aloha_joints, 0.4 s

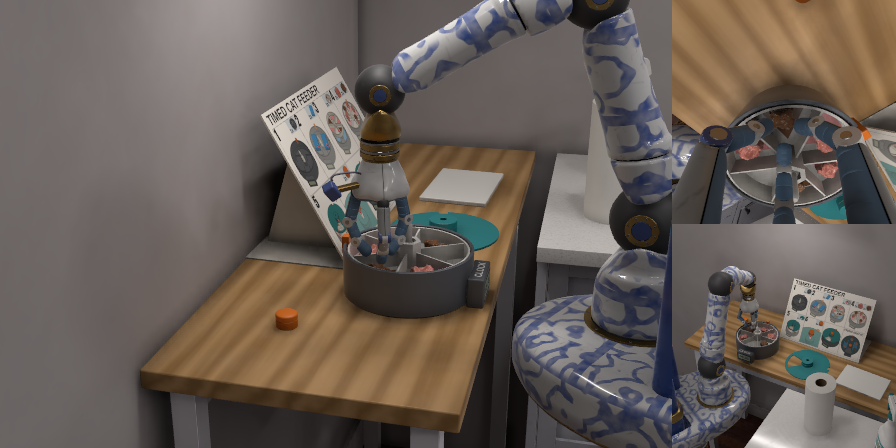R joints -14 12 24 110 -6 59 83, 387 225 94, 0 0 -100, 74 -68 1, 26, tips 0 -21 146, 18 11 146, -18 11 146. Torso joints 512. Base. Camera -459 1245 641, 63 -69 -36, -74 -67 -2
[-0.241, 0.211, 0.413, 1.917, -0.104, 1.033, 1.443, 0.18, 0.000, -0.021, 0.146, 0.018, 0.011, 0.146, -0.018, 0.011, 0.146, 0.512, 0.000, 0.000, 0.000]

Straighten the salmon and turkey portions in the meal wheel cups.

[-0.239, 0.233, 0.437, 1.915, -0.122, 1.018, 1.293, 0.11, 0.000, -0.016, 0.146, 0.014, 0.008, 0.145, -0.012, 0.007, 0.145, 0.512, 0.000, 0.000, 0.000]
